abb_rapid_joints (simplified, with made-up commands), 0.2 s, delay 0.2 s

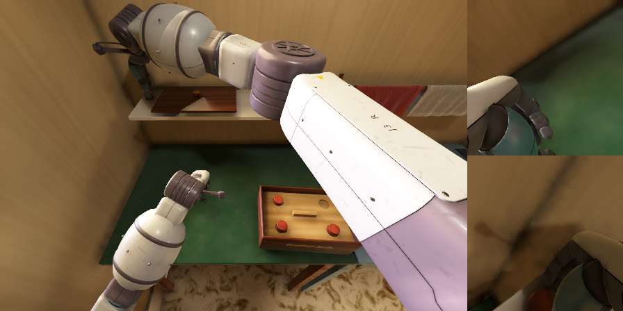R joints 113 -10 -85 50 66 -64 39, 865 341 357, 1 0 -100, 90 43 1, 51, tips 21 23 153, 30 94 155, 6 94 155. L joints 27 18 -24 126 0 -90 32, 580 117 50, 1 1 -100, -100 -5 -1, 17, tips 21 -39 153, 30 -76 154, 6 -77 154. Torso joints 495. Base. Head 0 46. Camera 187 0 683, 70 0 -72, 0 -100 0
T_ROB_R: MoveAbsJ [112.9,-9.9,-85.1,50.4,65.6,-64.2,39.2], v10, fine, tool0;
T_ROB_R: g_MoveTo 50.8;
T_ROB_R: Set_thumb [21.3,22.7,153.2];
T_ROB_R: Set_index [30.2,93.8,154.8];
T_ROB_R: Set_middle [5.8,93.9,154.8];
T_ROB_L: MoveAbsJ [26.6,18.4,-23.9,125.7,0.0,-90.2,31.8], v10, fine, tool0;
T_ROB_L: g_MoveTo 16.8;
T_ROB_L: Set_thumb [21.3,-39.3,153.2];
T_ROB_L: Set_index [29.9,-76.4,154.3];
T_ROB_L: Set_middle [5.8,-76.7,154.4];
Set_torso [495.2];
Set_base [0.0,0.0,0.0];
Set_head [-0.1,45.7];

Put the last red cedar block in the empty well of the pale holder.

T_ROB_R: MoveAbsJ [112.4,-9.9,-85.2,50.6,65.1,-63.9,39.4], v10, fine, tool0;
T_ROB_R: g_MoveTo 50.6;
T_ROB_R: Set_thumb [21.2,22.4,153.2];
T_ROB_L: g_MoveTo 17.1;
T_ROB_L: Set_thumb [21.3,-39.3,153.3];
T_ROB_L: Set_index [29.9,-76.2,154.6];
T_ROB_L: Set_middle [5.8,-76.6,154.7];
Set_base [-0.1,0.0,0.0];
